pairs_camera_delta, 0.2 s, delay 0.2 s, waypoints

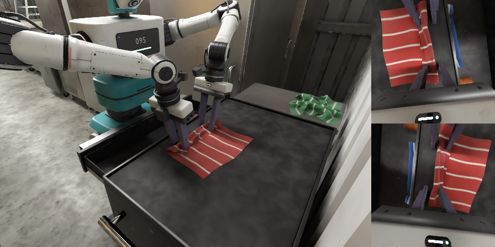R -19 61 670, 16 76 64, 77 31 -56, 37. L 77 4 763, -12 92 37, -74 -33 58, 36. Base. Camera 1382, 0 -85 -53

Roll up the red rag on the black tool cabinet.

R: position x=+4 y=+3 z=-3 rotation rx=+0.1 ry=+0.0 rz=+0.1 grip=-9 | L: position x=+2 y=+3 z=-1 rotation rx=+0.2 ry=-0.2 rz=+0.2 grip=-8
